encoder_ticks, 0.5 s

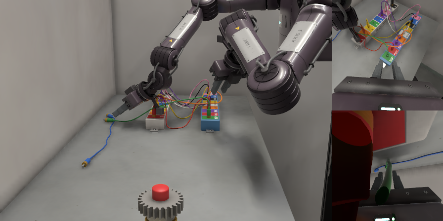R joints 87 10 -127 71 -43 -43 -12, 680 -106 43, 76 -21 -62, 27 96 0, 27. L joints 37 39 -55 139 -74 -42 98, 324 -15 151, 30 -54 -79, -87 -49 0, 26. Torso joints 791. Base. Camera 380 1213 437, 9 -96 -28, -100 -9 -1
3035,2157,605,2858,1555,1558,1908,27,2470,2496,1417,3631,1201,1571,3161,26,791,0,0,2048

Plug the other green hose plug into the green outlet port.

2982,2132,618,2732,1616,1595,1823,27,2468,2497,1416,3631,1204,1569,3158,26,792,0,0,2048
